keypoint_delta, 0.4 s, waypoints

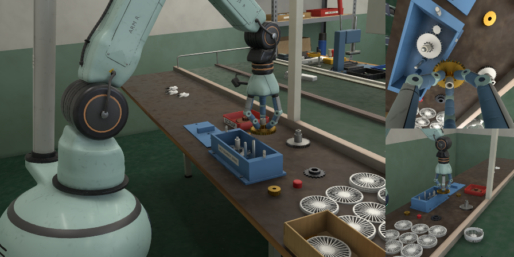R 181 364 1045, 0 100 0, 93 -1 36, 20, tips 0 -18 146, 15 9 146, -15 9 146. Camera 466, -2 33 94, 100 7 0

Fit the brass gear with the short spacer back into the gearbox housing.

R444490448512500505485500495t500515493i479489487m520489488
